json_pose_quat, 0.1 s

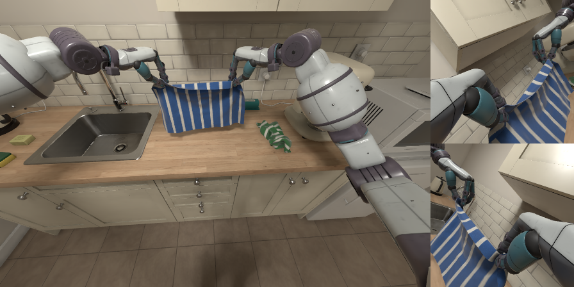R 792 -134 1216, 37 32 -87, 67 56 49, 0, tips 22 44 154, 30 63 155, 5 61 154. L 794 152 1221, 39 -32 -86, -66 55 -50, 0, tips 21 -47 154, 29 -65 155, 6 -65 155. Base. Head -5 45. Camera 195 -7 1448, 70 -6 -71, -9 -100 0
{"right": {"position": [0.792, -0.134, 1.216], "rotation": [0.106, 0.407, 0.877, 0.230], "gripper": 0.000, "thumb": [0.022, 0.044, 0.154], "index": [0.030, 0.063, 0.155], "middle": [0.005, 0.061, 0.154]}, "left": {"position": [0.794, 0.152, 1.221], "rotation": [0.112, -0.410, 0.874, -0.234], "gripper": 0.000, "thumb": [0.021, -0.047, 0.154], "index": [0.029, -0.065, 0.155], "middle": [0.006, -0.065, 0.155]}, "base": [0.000, 0.000, 0.000], "head": [-0.086, 0.785]}

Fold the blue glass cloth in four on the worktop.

{"right": {"thumb": [0.023, 0.059, 0.149], "index": [0.029, 0.053, 0.151], "middle": [0.006, 0.057, 0.152]}, "left": {"thumb": [0.022, -0.063, 0.149], "index": [0.029, -0.053, 0.151], "middle": [0.006, -0.060, 0.153]}}
